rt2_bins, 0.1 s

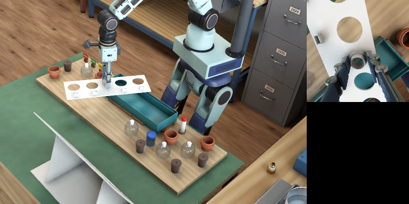R 531 28 142, 0 0 -100, -28 -96 0, 36. Base. Camera 1220 1326 1230, -46 -63 -63, -84 53 9

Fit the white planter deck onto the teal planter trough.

0 124 132 128 129 128 153 217 128 128 128
